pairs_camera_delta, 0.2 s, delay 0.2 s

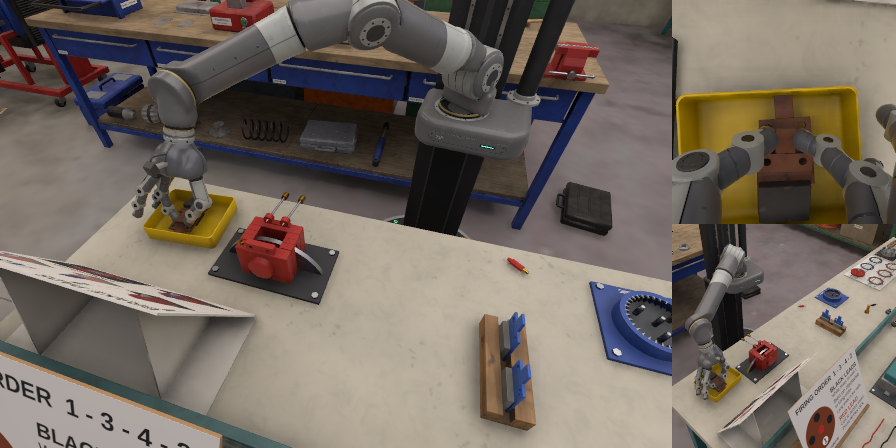R -357 -19 811, -15 89 43, -95 -25 18, 12, tips 0 -18 174, 30 94 176, 0 18 178, -30 94 177. Base. Camera 610, 0 -70 -72

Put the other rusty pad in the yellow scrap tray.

position x=-1 y=+4 z=+5 rotation rx=+0.1 ry=-0.1 rz=+0.1 grip=+1 thumb thumb_x=+0 thumb_y=-1 thumb_z=+0 index index_x=+0 index_y=+1 index_z=+0 middle middle_x=+0 middle_y=+2 middle_z=+0 ring ring_x=+0 ring_y=+0 ring_z=+0 | base forward=+0 left=+0 turn_left=+0.0
